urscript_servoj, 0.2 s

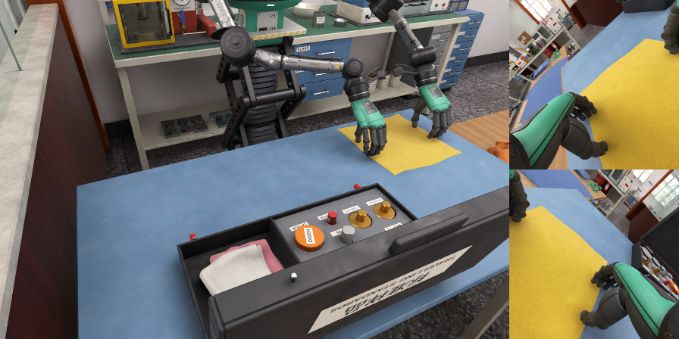R joints 42 -2 -65 66 3 -68 61, 508 103 15, 0 -1 -100, 100 6 0, 56, tips 15 11 125, 21 82 125, 4 82 125, -13 83 122, -28 85 110. L joints 20 54 -38 91 37 -44 30, 507 328 15, 0 0 -100, -100 3 0, 56, tips 15 -11 125, 21 -82 125, 4 -83 125, -13 -82 122, -28 -85 110. Torso joints 342. Base. Camera 1114 -537 546, -72 33 -61, 41 91 1
servoj([0.7297, -0.0366, -1.1353, 1.1537, 0.0448, -1.1786, 1.0648]) # right
rq_move(107) # right
set_thumb([0.015, 0.011, 0.125]) # right
set_index([0.021, 0.082, 0.125]) # right
set_middle([0.004, 0.082, 0.125]) # right
set_ring([-0.013, 0.083, 0.122]) # right
set_little([-0.028, 0.085, 0.110]) # right
servoj([0.3573, 0.9471, -0.6626, 1.5937, 0.6445, -0.7621, 0.5268]) # left
rq_move(106) # left
set_thumb([0.015, -0.011, 0.125]) # left
set_index([0.021, -0.082, 0.125]) # left
set_middle([0.004, -0.083, 0.125]) # left
set_ring([-0.013, -0.082, 0.122]) # left
set_little([-0.028, -0.085, 0.110]) # left
set_torso([0.342])
set_base([0.000, 0.000, 0.0000])

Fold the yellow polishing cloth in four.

servoj([0.7285, -0.0409, -1.1373, 1.1393, 0.0442, -1.1703, 1.0671]) # right
rq_move(105) # right
set_thumb([0.016, 0.011, 0.124]) # right
set_index([0.021, 0.081, 0.125]) # right
set_middle([0.004, 0.083, 0.126]) # right
set_little([-0.028, 0.084, 0.110]) # right
servoj([0.3580, 0.9409, -0.6673, 1.5826, 0.6434, -0.7588, 0.5233]) # left
set_thumb([0.017, -0.012, 0.125]) # left
set_index([0.022, -0.083, 0.125]) # left
set_middle([0.003, -0.083, 0.125]) # left
set_little([-0.027, -0.084, 0.110]) # left
